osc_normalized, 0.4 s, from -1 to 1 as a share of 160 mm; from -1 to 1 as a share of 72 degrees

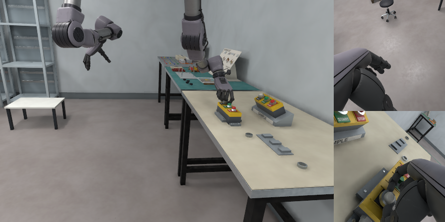R 393 -349 862, 1 -1 -100, -76 -65 0, 14, tips 15 26 108, 23 65 109, 5 45 63, -12 42 56, -28 39 51. L 251 345 1023, 40 -8 -92, 49 -82 28, 96, tips 15 12 123, 26 -105 124, 5 -106 125, -16 -106 122, -40 -102 103. Base. Camera -776 -497 1211, 87 36 -34, 39 -92 4

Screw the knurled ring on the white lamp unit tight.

[-0.004, -0.016, -0.003, -0.002, 0.000, 0.398, 0.69, -0.012, -0.057, 0.014, 0.006, 0.055, 0.021, 0.000, 0.000, 0.000, 0.000, 0.000, 0.000, -0.002, -0.006, 0.000, 0.000, 0.000, 0.000, 0.000, 0.000, 0.000, -1.00, 0.000, 0.000, 0.000, 0.000, 0.000, 0.000, 0.000, 0.000, 0.000, 0.000, 0.000, 0.000, 0.000, 0.000, 0.000, 0.000, 0.000, 0.000]
